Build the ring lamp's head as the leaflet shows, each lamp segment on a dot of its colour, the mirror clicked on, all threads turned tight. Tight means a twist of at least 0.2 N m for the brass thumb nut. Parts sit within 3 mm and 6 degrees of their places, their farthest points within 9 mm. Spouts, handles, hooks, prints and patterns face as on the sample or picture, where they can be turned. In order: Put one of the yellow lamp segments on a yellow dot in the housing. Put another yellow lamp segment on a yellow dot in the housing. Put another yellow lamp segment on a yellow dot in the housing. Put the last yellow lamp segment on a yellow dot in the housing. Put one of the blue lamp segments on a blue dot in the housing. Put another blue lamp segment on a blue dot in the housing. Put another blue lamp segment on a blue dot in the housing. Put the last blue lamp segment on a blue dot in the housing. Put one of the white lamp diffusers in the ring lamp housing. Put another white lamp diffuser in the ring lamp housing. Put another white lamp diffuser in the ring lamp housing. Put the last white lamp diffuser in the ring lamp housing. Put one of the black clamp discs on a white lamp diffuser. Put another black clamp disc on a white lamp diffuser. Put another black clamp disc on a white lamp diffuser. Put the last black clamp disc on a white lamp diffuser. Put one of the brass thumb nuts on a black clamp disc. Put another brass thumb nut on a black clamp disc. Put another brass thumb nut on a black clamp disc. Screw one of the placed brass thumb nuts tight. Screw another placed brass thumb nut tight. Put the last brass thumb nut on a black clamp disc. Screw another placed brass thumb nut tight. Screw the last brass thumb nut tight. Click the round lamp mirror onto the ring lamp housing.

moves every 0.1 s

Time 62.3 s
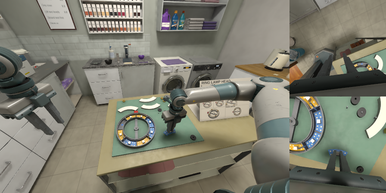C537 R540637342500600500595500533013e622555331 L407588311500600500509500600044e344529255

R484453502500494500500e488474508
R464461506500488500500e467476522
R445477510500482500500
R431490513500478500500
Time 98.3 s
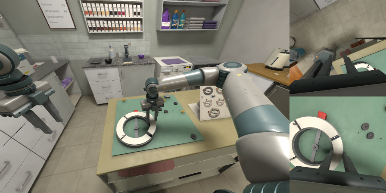C537 R512632356505600500597495525040e592546347 L407586311500600500509500600044e344528255

R500512499
R499508499
R498504499
R496502499500500502500
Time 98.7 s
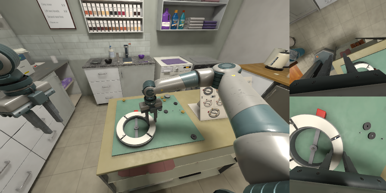C537 R511635356508600500596492526040e588547349 L407586311500600500509500600044e344528255

R497503499500500505500
R498505500500500509500
R500510499500500508500
R501514499
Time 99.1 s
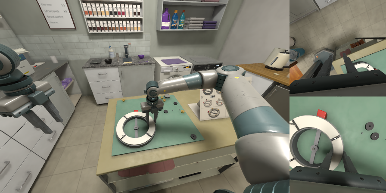C537 R511636356501600500597500526040e592550348 L407586311500600500509500600044e344528255

R501513498
R501510499
R501506499
R501501498
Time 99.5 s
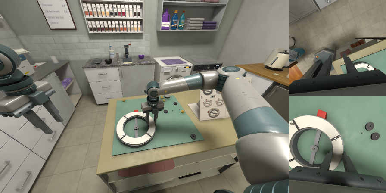C537 R511637357500600501597500526040e593550348 L407586312500600500509500600044e344529255

R501500498
hold
hold
hold
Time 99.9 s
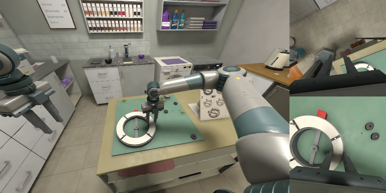C537 R511636356500600501597500525040e594550347 L407586311500600500509500600044e344528255

hold
hold
R500499499499500500510
R500497499e497496501
R500490499
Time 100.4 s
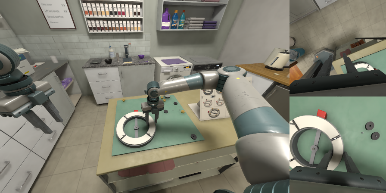C537 R511637356500600500597500525050e593550347 L407586311500600500509500600044e344528255

R502481500
R506471504
R513466511
R525473524
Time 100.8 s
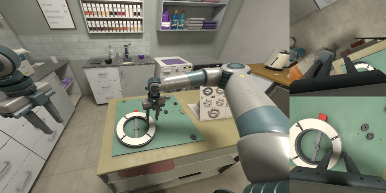C537 R513629358500600500597500525050e596546346 L407587311500600500509500600044e344529255

R536486536
R544497544
R547504547
R545510544501500500500e521509490
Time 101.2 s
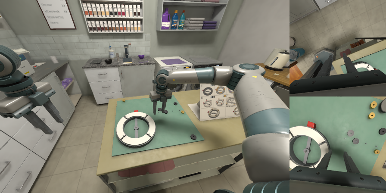C537 R526626371500600499597500525050e605546342 L407587311500600500509500600044e344529255

R540517540e514508493
R534523534e509512496
R529526529
R522523521
